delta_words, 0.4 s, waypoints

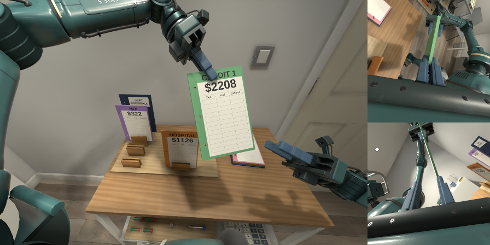R 228 251 235, -88 -40 25, -10 68 73, 33. L 67 115 342, 60 68 -42, 10 -58 -81, 4. Base. Head 17 37. Camera 1338, 0 60 80, 100 0 0

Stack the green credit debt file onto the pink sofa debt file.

R left 2 up 3 near 2 tipaway 1 L right 11 down 2 near 22 tipnear 5 ccw 2 tipright 1 close 4 B500500500 E499499
